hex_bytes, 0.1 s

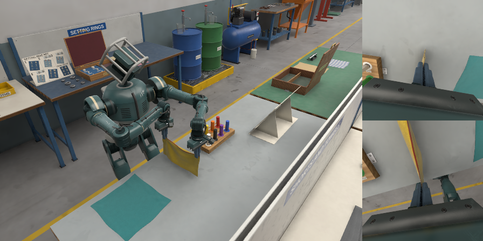R -127 913 1230, -2 100 -1, -73 -3 -69, 2. L 62 914 1051, 0 100 1, -73 0 -69, 3. Base. Camera 1889, -2 54 84, 100 3 0

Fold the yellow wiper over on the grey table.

7FA7E9799800800800FFF7F57E679F800800800FBC800800800
